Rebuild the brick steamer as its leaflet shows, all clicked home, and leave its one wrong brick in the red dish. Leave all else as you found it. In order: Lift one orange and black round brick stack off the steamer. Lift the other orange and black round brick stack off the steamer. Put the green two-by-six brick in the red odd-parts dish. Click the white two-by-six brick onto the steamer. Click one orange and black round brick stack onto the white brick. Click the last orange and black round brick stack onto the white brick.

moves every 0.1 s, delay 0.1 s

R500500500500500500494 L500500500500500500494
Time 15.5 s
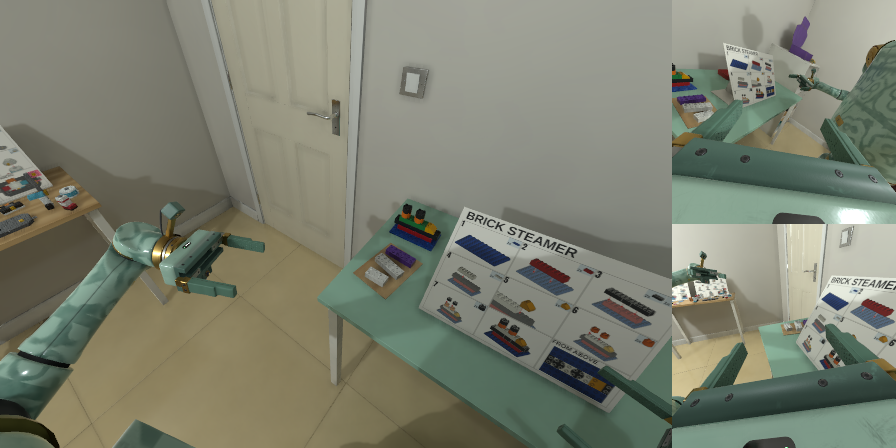C542 R593614284442507581579482559110e593601174 L463597326599506485486480403110e395602265

R494497507499500500500 L501496506500497502500
R484493518497499499491 L502489516500493505492
R475490528496499498500 L502483526501490508500
R470487534495499498491 L503480532501487509492
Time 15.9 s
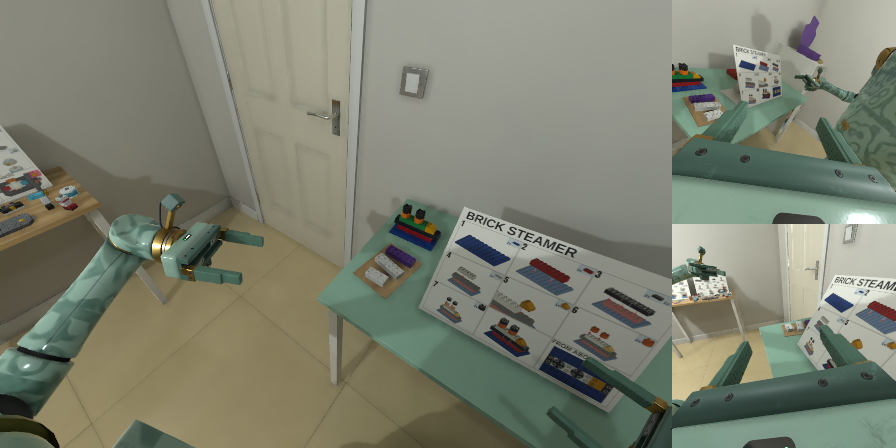C542 R588613289441510580578483560095e595602176 L464594331599512491494480402096e395601267

R468486536495499497500 L503479534501485510500
R467486537495499497491e517505532 L502478534501485511492
R466485537494499498500e516505538 L502478534501485511500e500489522
R466485537494499498491e514505543 L502478535501485510491
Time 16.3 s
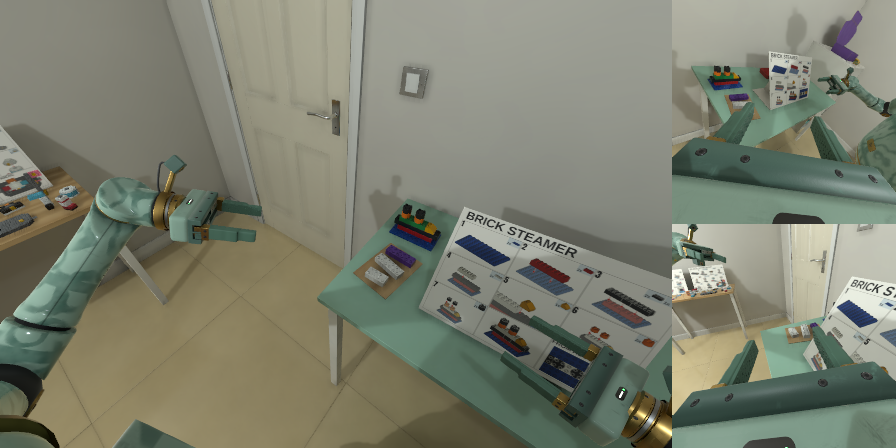C542 R573607305440518578577485562077e601604188 L465585346595527511517482403080e394597275

R467486537494499497500e509507547 L501478535501485510500
R467485537494499497491 L501478534501485511492
R466485537494499498500 L501478534501484511500
R467486537494499498491 L500477534501484510492
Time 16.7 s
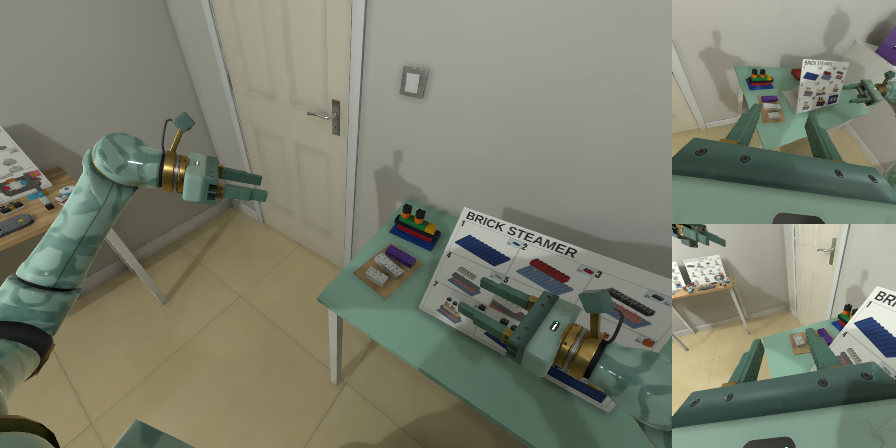C542 R559601321440527575575488565059e605607209 L466576361585542531540487409063e393590286

R467486536495499497500 L500477534501485510500
R467485537495499497491 L500478534501485511495
R466485537494499497500 L499480530501486509500
R466486537494499497491e480490556 L498483523501489507500
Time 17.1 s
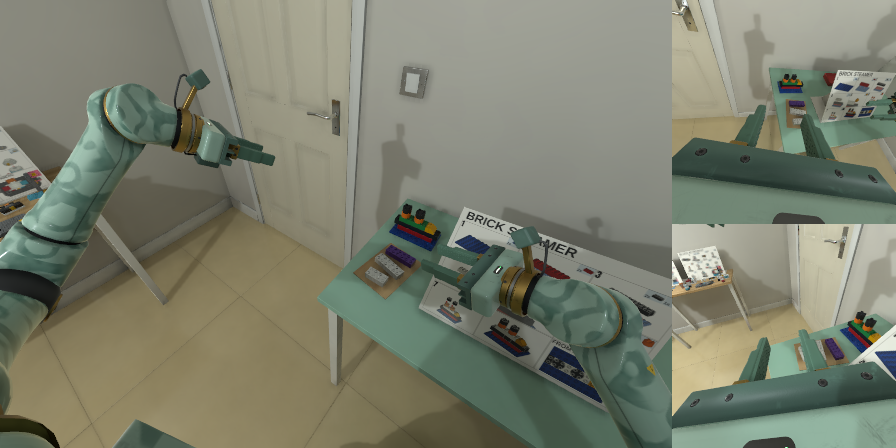C542 R546596335439534572574490567041e600607233 L466567375571553547558495418050e394578299

R466485536494499497500e477487554 L498489514501493505500
R466485536494499498491 L499496505500497502500
R466485536494499498500
R466486536494499497491
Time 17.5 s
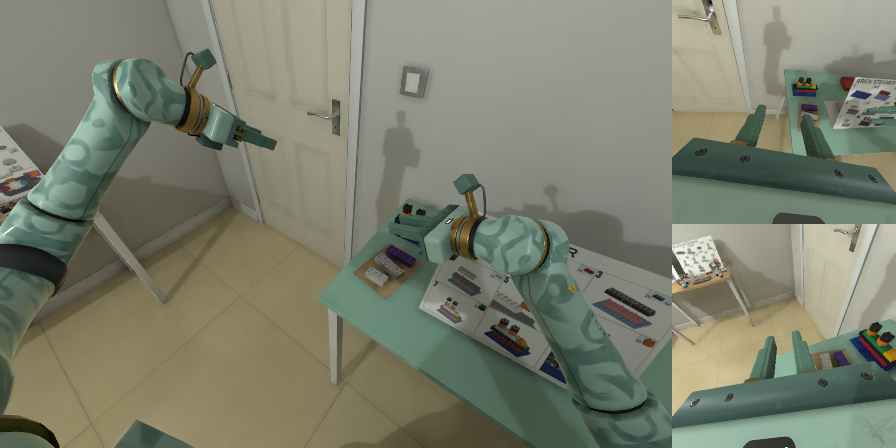C542 R529589353439543567572494569023e591601256 L465562381561558554566500425050e397572304

R466486537494499497500
R466485536495499497493e475463541
R466485536495499497500e475458538
R467485536495499498495e472453535
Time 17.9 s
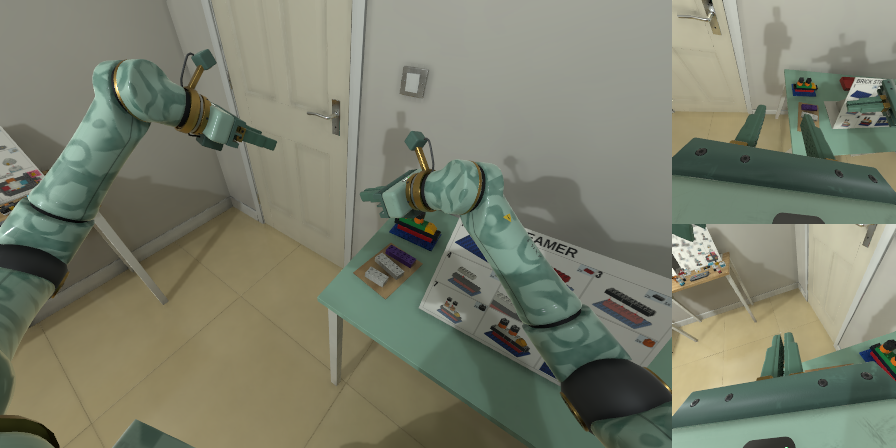C542 R516584367440550562571497571004e580588275 L465563381561558554566500425050e397573304

R471487531495500498500
R477490524496500498500
R486493515
R495496506
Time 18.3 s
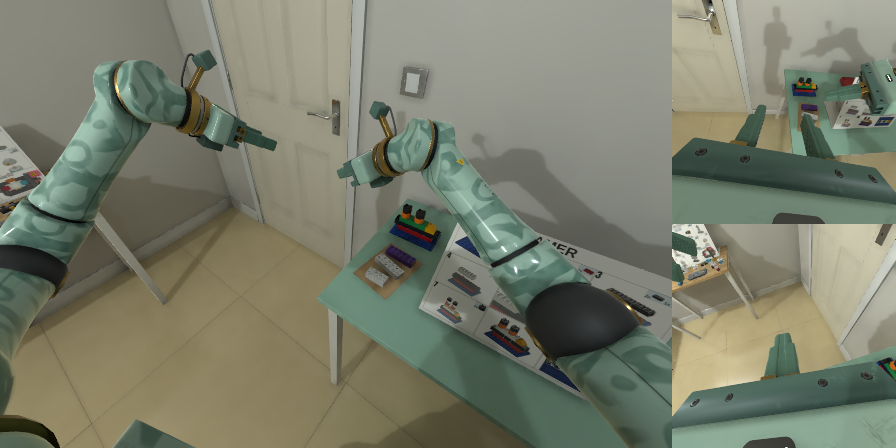C542 R503578382441557557570500572000e567570288 L465563381561557554566500425050e397573304

hold
hold
L500499500
B500501499
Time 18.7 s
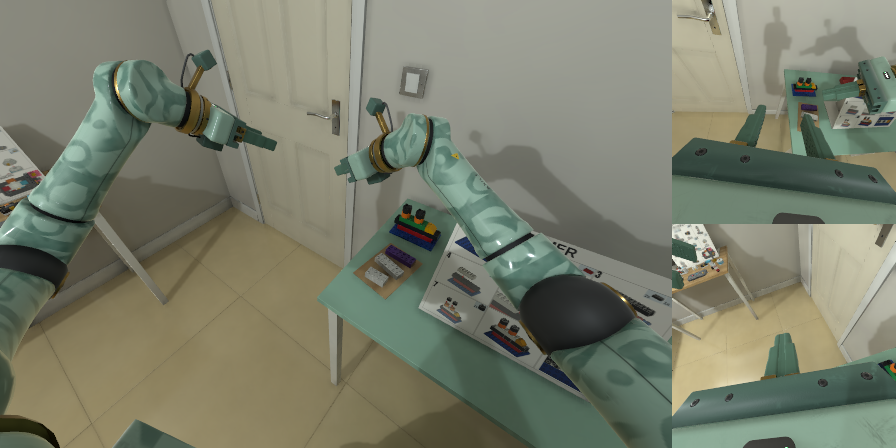C542 R502578383441557557570500572000e564568289 L465563381561557554566500425050e397573304

B500504497
B500507493
B500510489
B501514486
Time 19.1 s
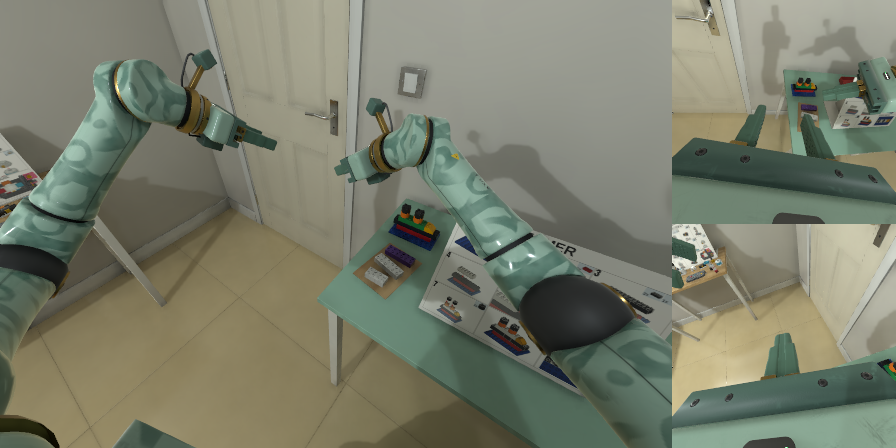C542 R502578383441557557570500572000e565568289 L465563382561557554566500425050e397573304

B501518483
B501521479
B501524476
B501528473
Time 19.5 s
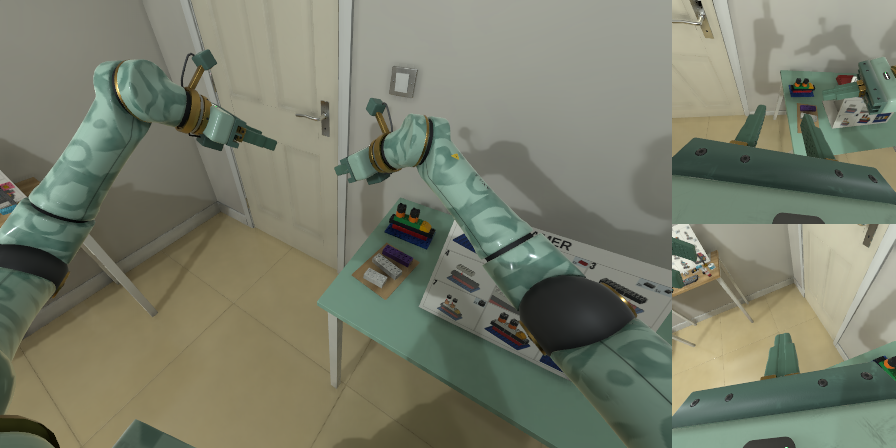C542 R502578383441557557570500572000e565568289 L466563382561557554566500425050e397573303

B502531469
B502534466
B502537464
B502539461
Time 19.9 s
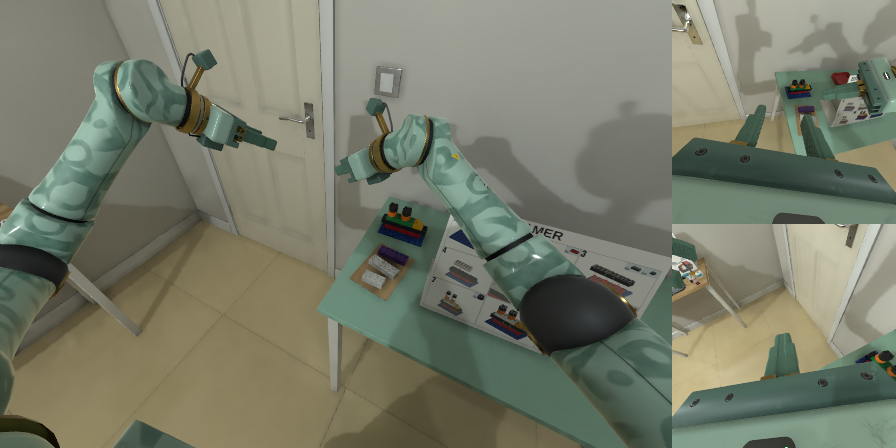C542 R502578383441557557570500572000e565568289 L465563382561558554566500425050e397573302

B502542459
B503544457
B503546454
B503548452
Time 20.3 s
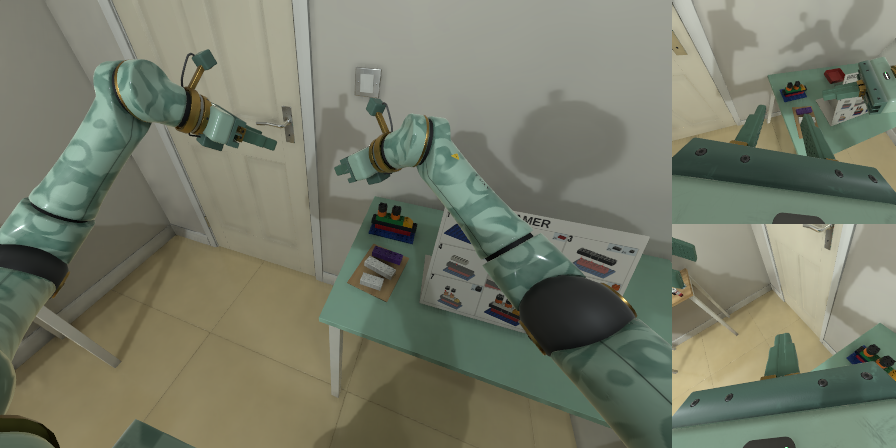C542 R502578383441557557570500572000e566568289 L466563382561557554566500425050e398573302

B504550450
B504552449
B503553448
R499500500 B504554447
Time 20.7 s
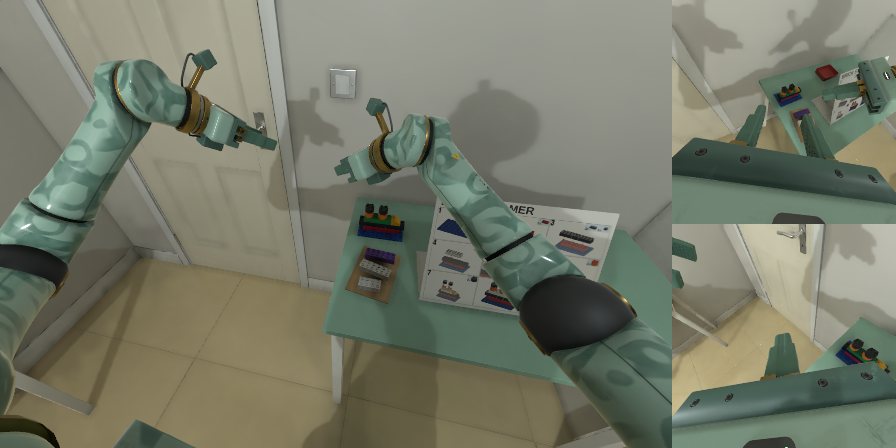C542 R502578383441557557570500572000e566568289 L465563382561558554566500425050e398573302

B504556445
B504556445
B504556444
B504557444
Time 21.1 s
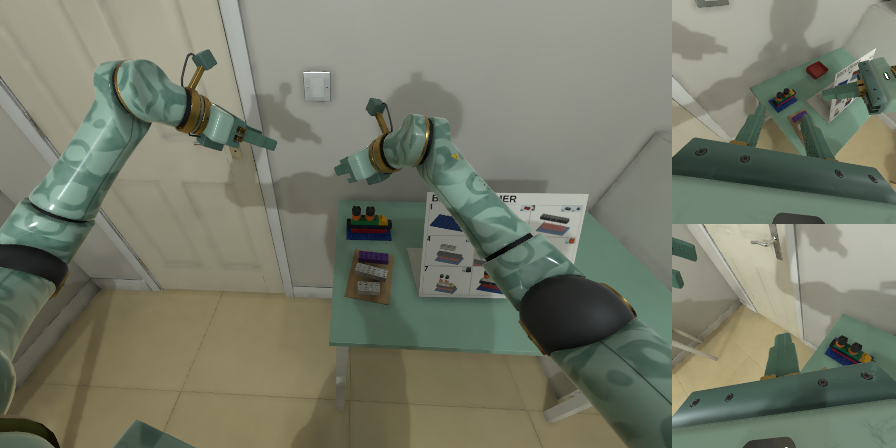C542 R502578383441557557570500572000e566568289 L466563382561557554566500425050e398573301

B504556444
B504556444
B504556445
B504556446
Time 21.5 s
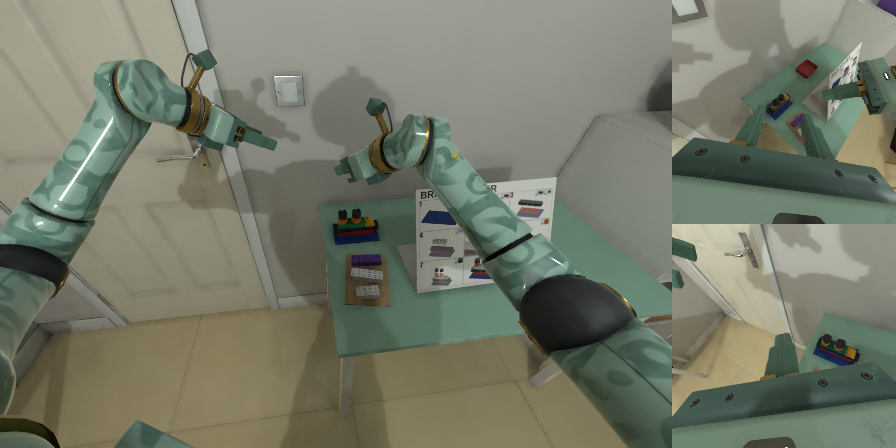C542 R502578383441557557570500572000e564568289 L466563382561557554566500425050e397573305

B504555446
B504553447
B504552449
B504550450
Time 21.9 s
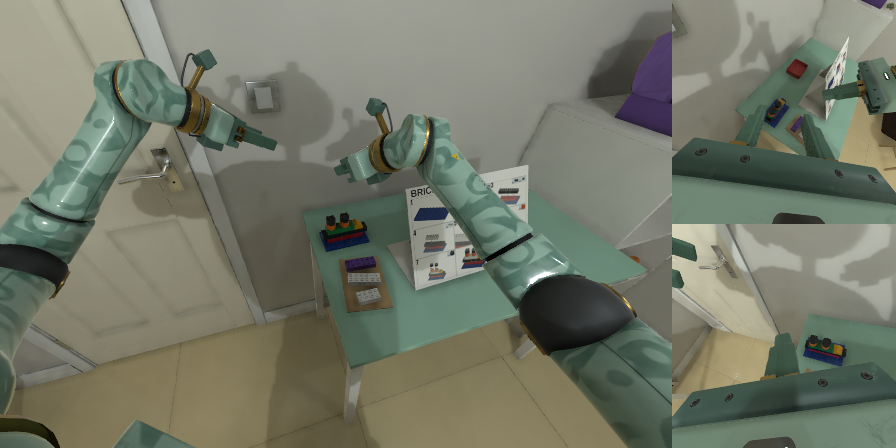C542 R502578383441557557570500572000e566568289 L466563382561557554566500425050e398573302

B503548452
B503547454
B503545456
B503543458
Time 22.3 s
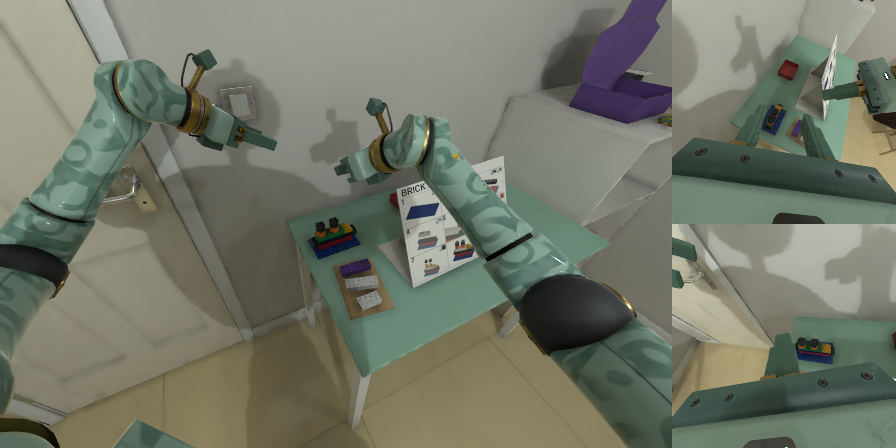C542 R502578383441557557570500572000e566568289 L466563382561557554566500425050e398573302

B502540460
B502537463
B502534466
B502531469
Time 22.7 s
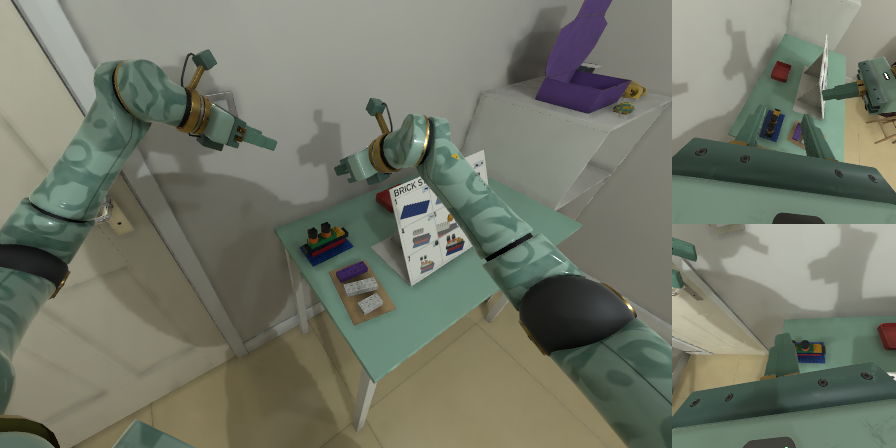C542 R502578383441557557570500572000e565568289 L466563382561557554566500425050e397573303

B502528472
B501526475
B501522479
B501518482
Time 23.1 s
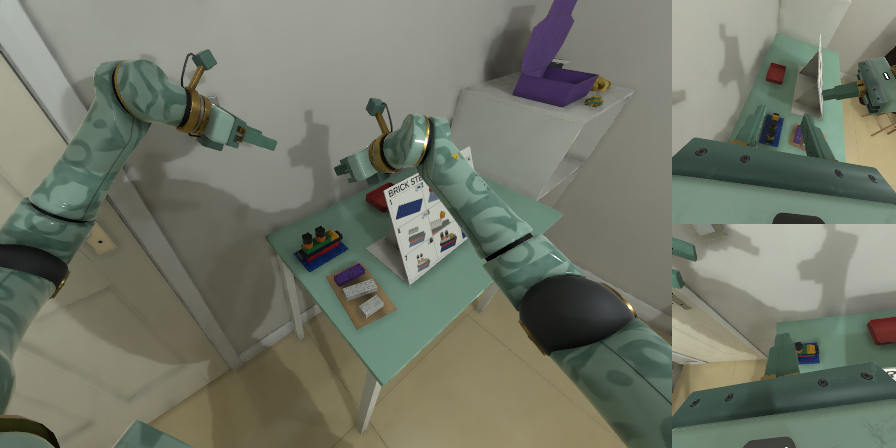C542 R502578383441557557570500572000e564568288 L466563382561558554566500425050e397573304

B500515485
B500512488
B500508492
B500504496
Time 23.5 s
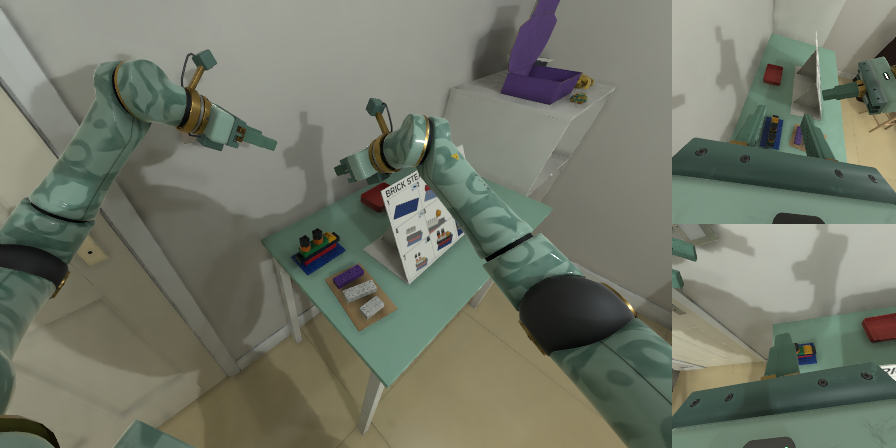C542 R502578383441557557570500572000e565568289 L466563382561557554566500425050e397573304

hold
hold
hold
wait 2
R500502500 L500502499
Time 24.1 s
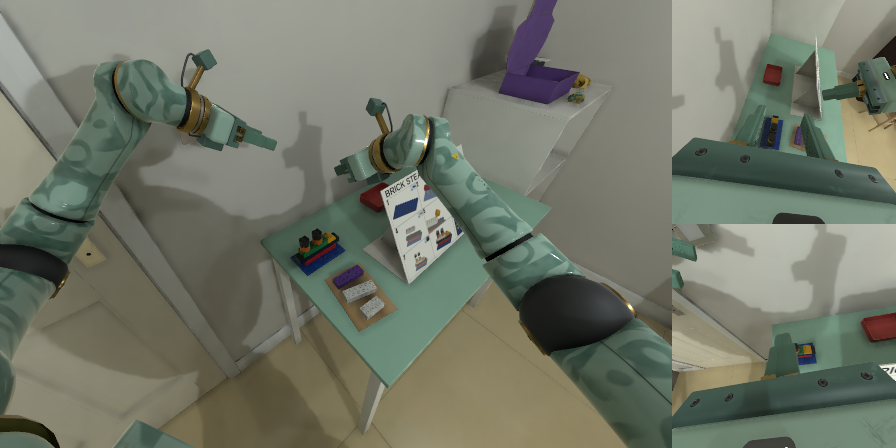C542 R502578383441557557570500572000e564568288 L466563382561557554566500425050e397573304

R500506500e505504502 L500506500e495501499
R500511499e509508503 L500511500e493503500
R501515500e509513504 L501515500e493508501
R501518500e509517505 L500518500e494512501
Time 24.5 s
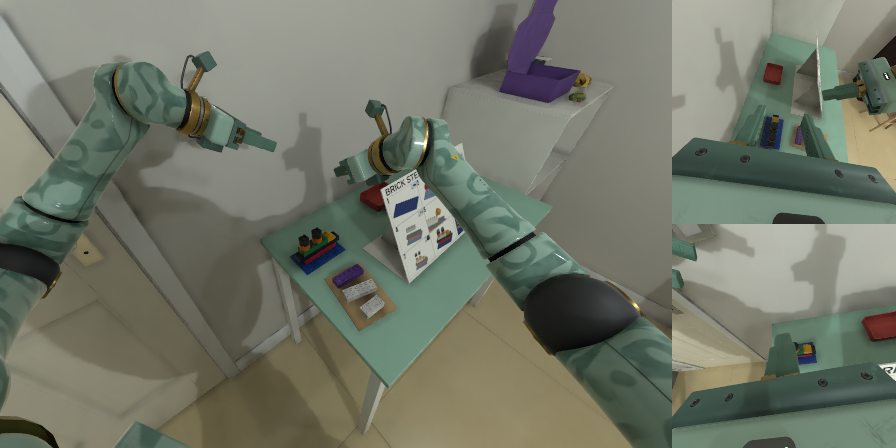C542 R502579382441557557570500571000e566567289 L465563381561558554566500425050e395571303

R500523500e508521505 L500523500e494516500
R500526500e508522504 L500526500500500500500e494517499
R500523500e508521504 L500524499e495517500
R500521499e507521505 L500521499e496517501
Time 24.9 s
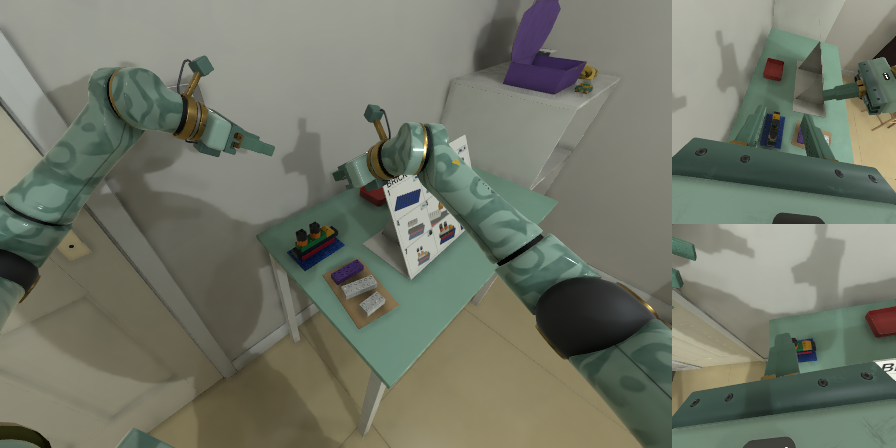C542 R501580379441557557570500571000e569568287 L465565378561558554566500425050e391569300

R500518499499500500500e507520505 L500519499e496516502
R501521500e507522505 L500521500e496517502
R500522500e507523505 L501522500e497518502
R500520500e507522505 L501520500499500500500e497518502
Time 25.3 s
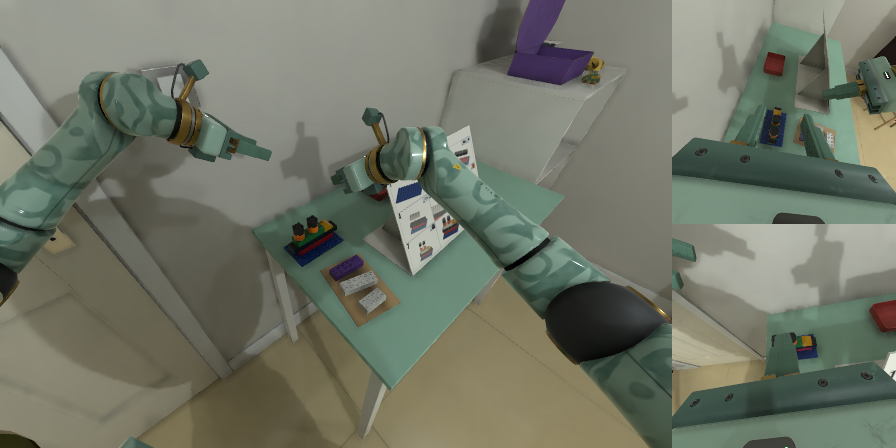C542 R500581376441558557570500571000e571568286 L463565375561558554566500425050e388568297

R500519499e507521505 L500519499e497517502
R500520499e507521505 L500520499e496517501
R500519500e507521506 L500519500e496516501
R500520500e507522506 L500520500e496517501
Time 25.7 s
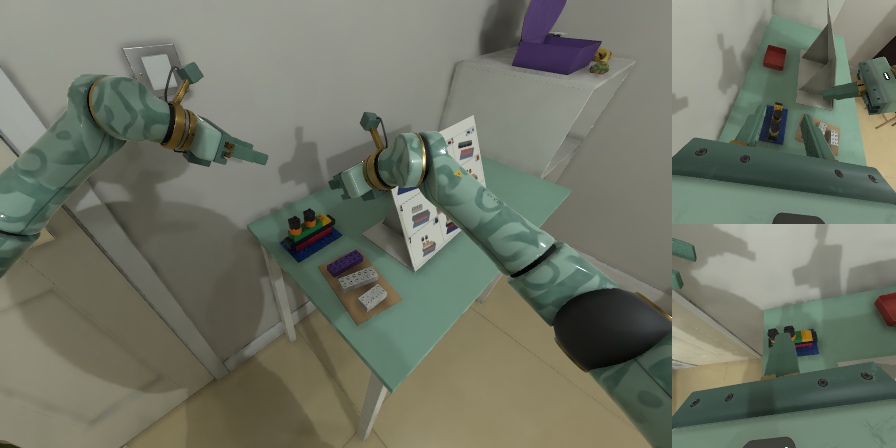C542 R499581372441558557570501571000e573568285 L462565371561558554567499425050e385566294

R500520499e507522506 L500520499e496517501
R500518499e507521506 L500519499e497516502
R500518500e507521506 L500519500e497516502
R500520500e507522506 L500520500e496516501
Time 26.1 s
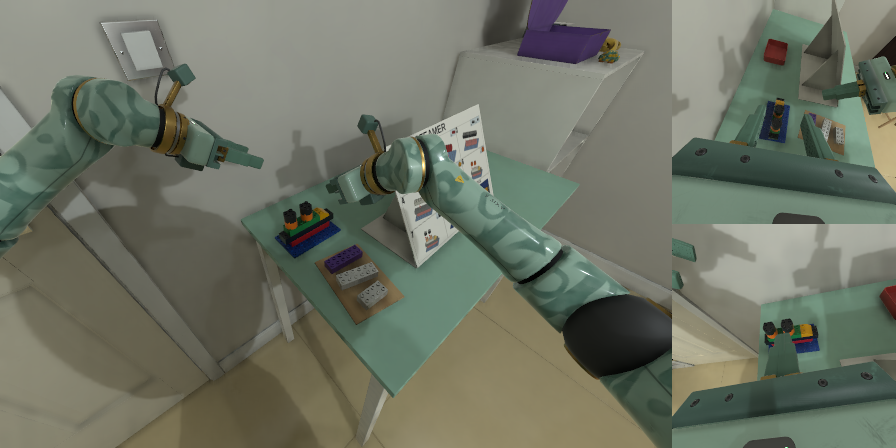C542 R498580368442558557570500571000e574568283 L461565367561558554567499425050e382564291

R500520499e507522507 L501519499e496516501
R500520499e507522507 L501520499e496516501
R500519499e507522507 L500520499e496515501
R500520499e507522507 L500520499e496515501
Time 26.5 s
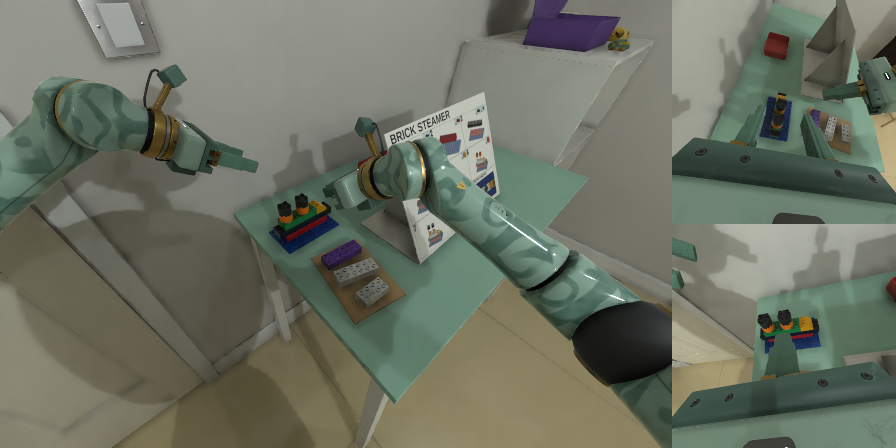C542 R496580364442558557570500571000e576569282 L460565363561558554567499425050e379562287

R500519500e507521507 L500519499e496514500
R500517500e506521507 L500518499e496513500
R500518499e507521507 L500518499e496511500
R499518499e507521508 L500519499e495510499
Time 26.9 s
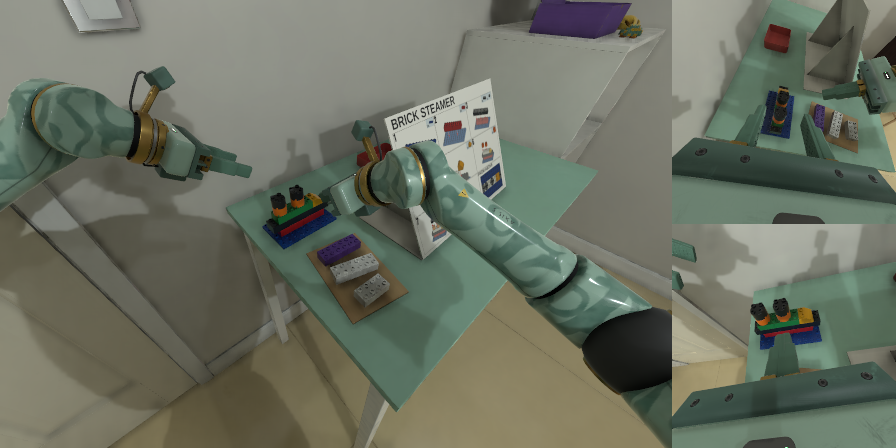C542 R495579359441558557570500571000e577569280 L458564358561558554567499425050e376558282

R499516499e507520509 L500516499e495509499
R500512499e507517509 L500512498501501500500e496507500
R500506498501500500500e506510506 L500507498e497502499
Re503503502 Le498498499
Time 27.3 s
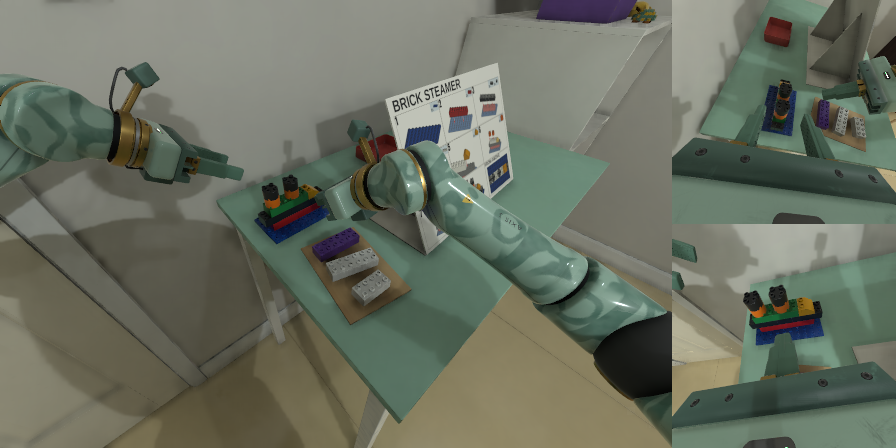C542 R493577354442558557570500571000e579569279 L457562353561558554567499425050e372553277

L500499498
L500500499
hold
hold
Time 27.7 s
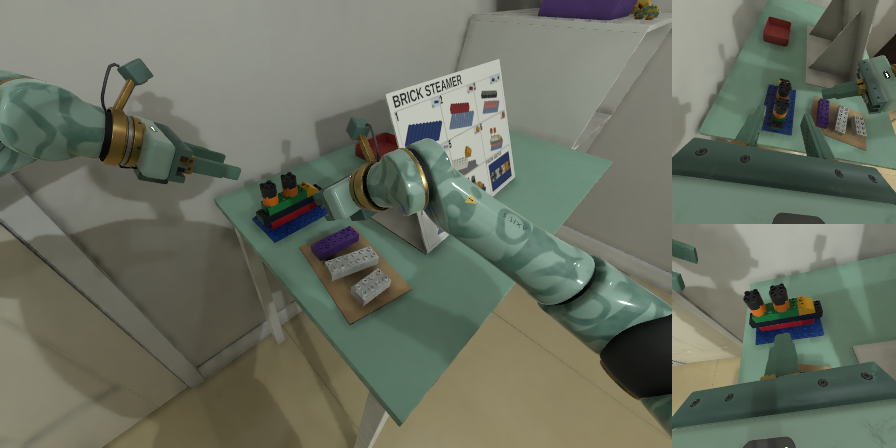C542 R493576352442557558570500571000e579567279 L456560351561558554566500425050e372551275

R500501500
R500506505496501497500
R499513511493503493500 L501502500
R495519516492504492500 L503511502
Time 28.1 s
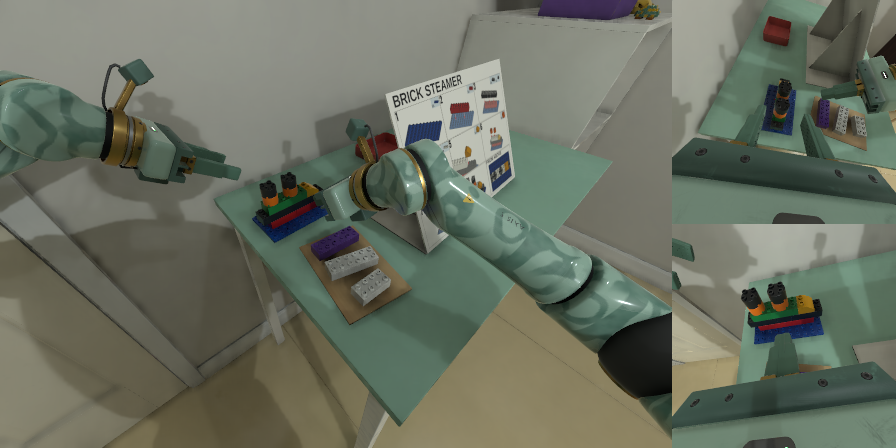C542 R493576353442558557570500571000e578566279 L456560351561558554566500425050e372551275

R493524519493504493500 L506522505
R488527520496503496500 L509529507
R484529520 L511531509
R485527517 L513527511
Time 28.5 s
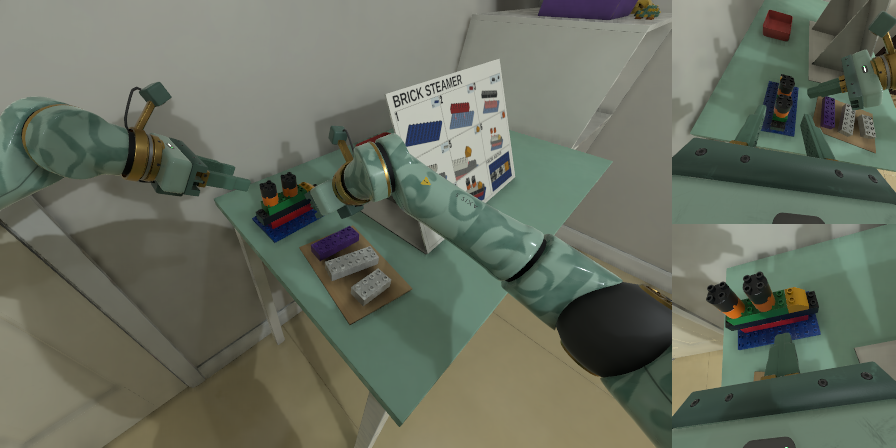C542 R489587362452570553574500567000e566562282 L459569353561558554566500425050e373556277

R488522512 L516521513
R494516506 L516517512
R498512502 L514514511
R500512500 L511510509
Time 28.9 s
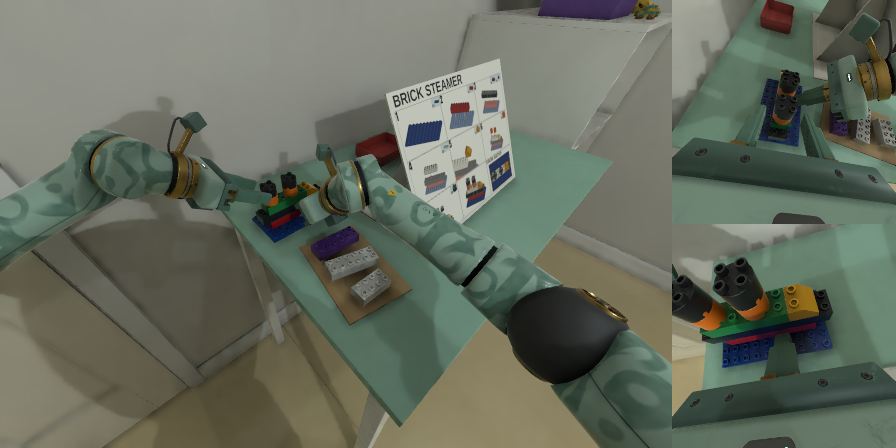C542 R484596367452570553574500567000e556565282 L465578358562558554566499425050e380567283

R500516500 L508508508
R500517500498500499500 L504505505
L501503503
hold
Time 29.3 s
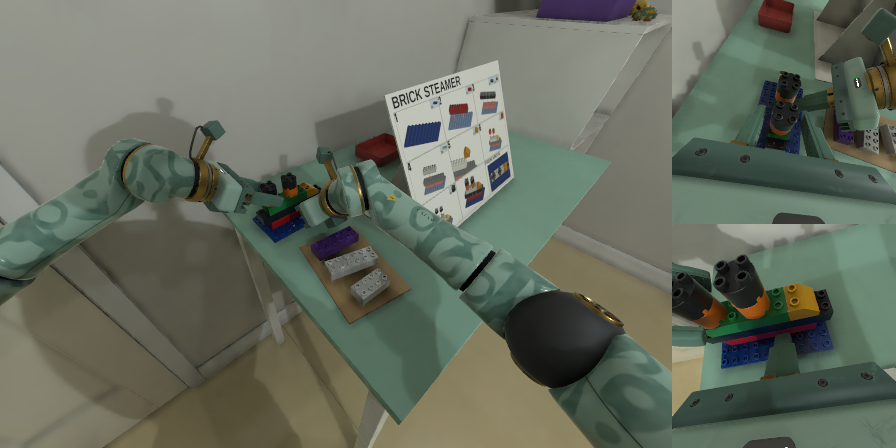C542 R484597368451568555574499567000e556566283 L469583362561558554566500425050e384571287

L500501502
L500500502500500500460
L500500502500500500460
L500501501500500500465
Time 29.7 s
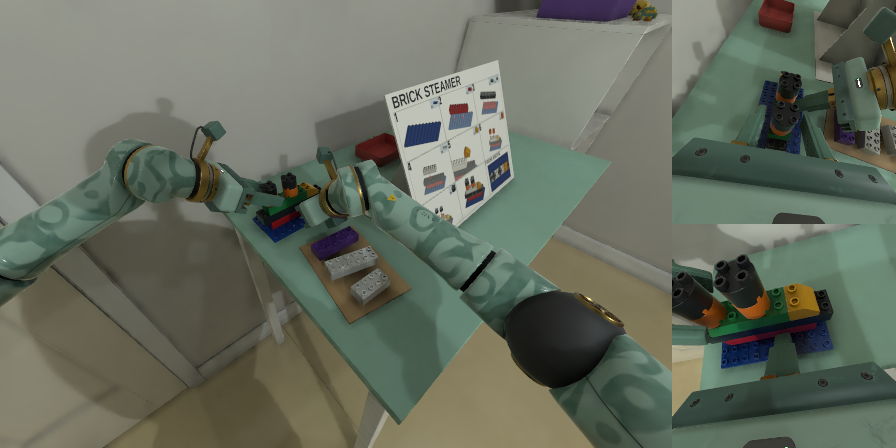C542 R484597368451568555574499567000e556566283 L469583363561558554566500425035e384571287

L500501501
hold
hold
L500500501496500497500
L500500502493500494500
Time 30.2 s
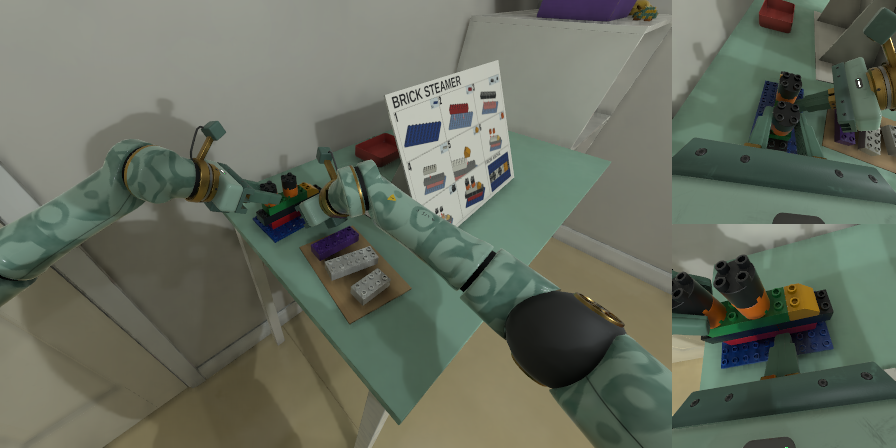C542 R484597368451568555574499567000e556566283 L469583363562558554566500425031e384571287

L500499502492500493500
L499500502492500493500
L499500502492500493500
L499500502492500494500
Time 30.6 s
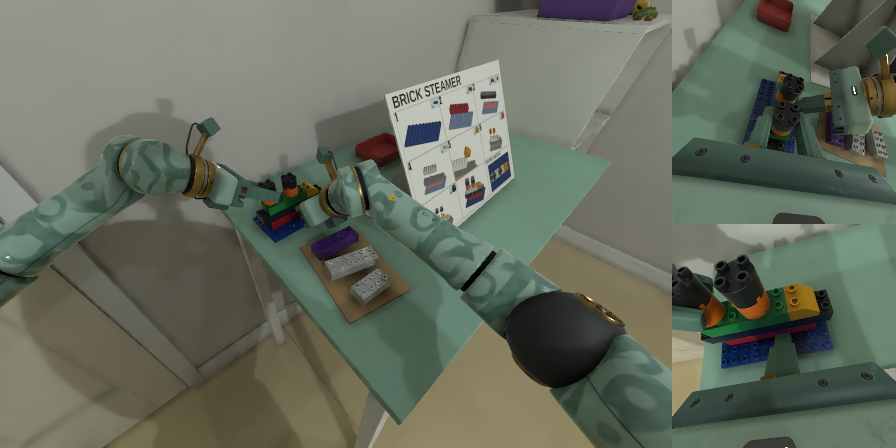C542 R484597368451568555574499567000e557566283 L469582363567557547565484426031e384572287

L499499502492500494500
L499499502493500494500
L498495503496499496500
L498491504
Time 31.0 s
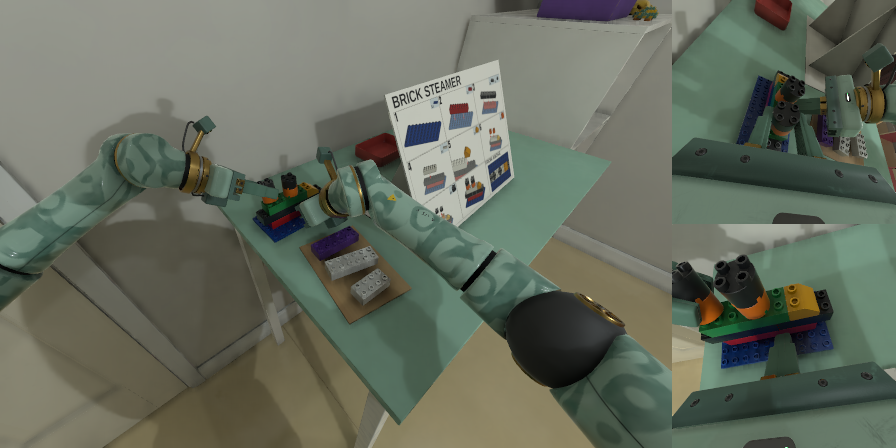C542 R484597368451568555574499567000e557566283 L469582363572555542563472428031e385573287

L497488505499500500500
L496488505
L497492504500500500500
L499498503
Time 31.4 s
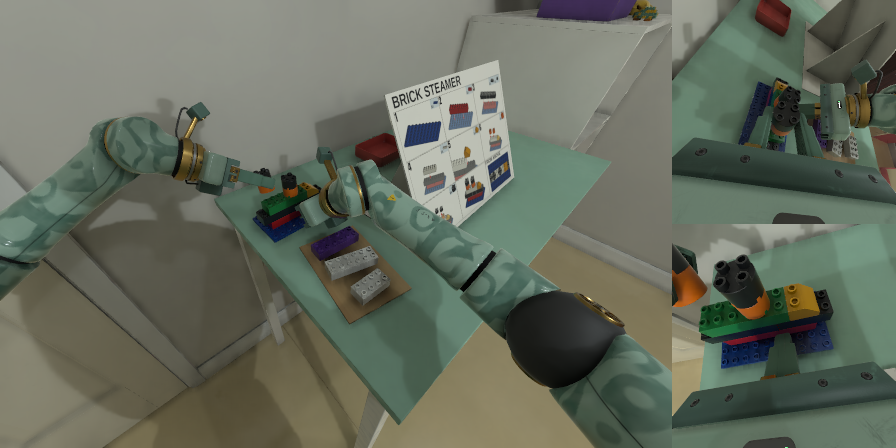C542 R484597368451568555574499567000e556566283 L467576364572555541563470429031e385571289

hold
L500501502
hold
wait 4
L499503503
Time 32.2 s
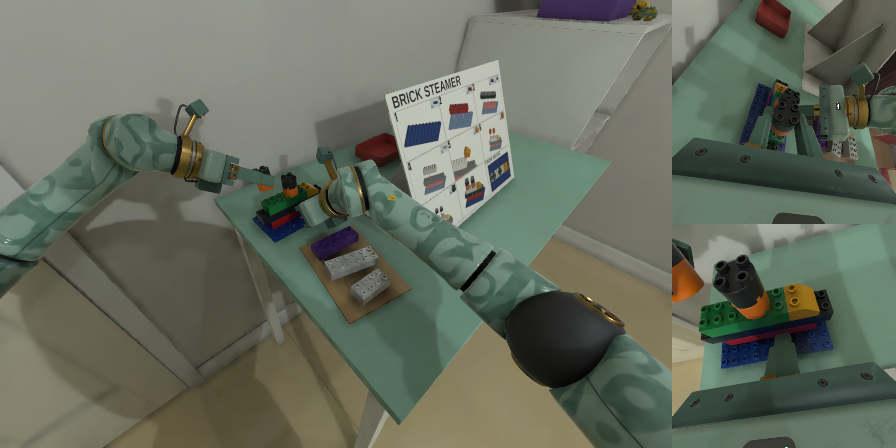C542 R484597368451568555574499567000e556566283 L467575365572555542563471429031e385571289

hold
hold
hold
L488500511502500502500
L476499521505500504500
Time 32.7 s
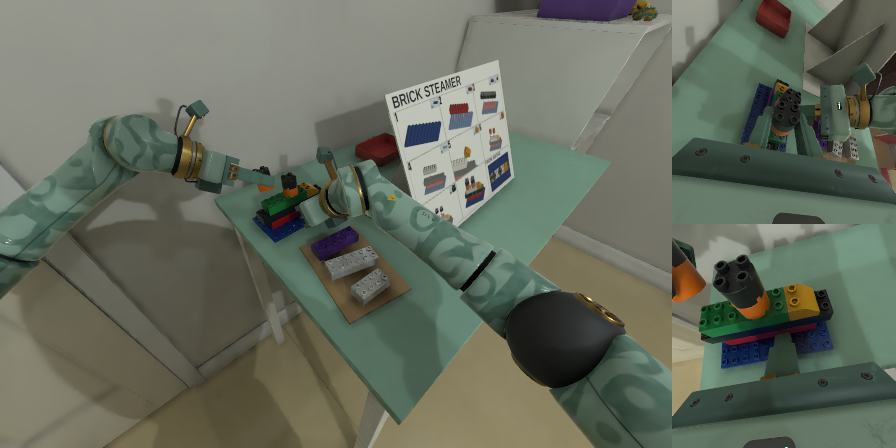C542 R484597368451568555574499567000e556566283 L467576365572555542563471429031e385571289

L477499529508500507500
L486502534511500509500
L496513534512499510500
L501525530511499509500
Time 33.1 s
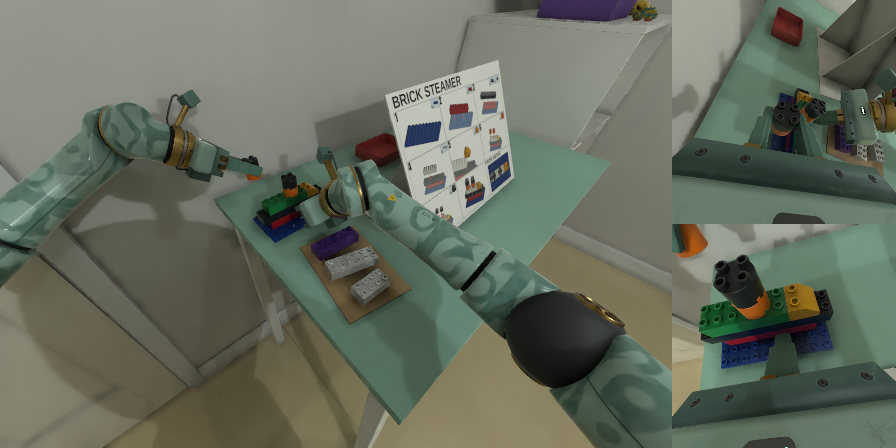C542 R484597368451568555574499567000e556566283 L459575376567557547565485425031e386568292

L502536519507499505500
L501542508503500502500
L500538503
L500530502
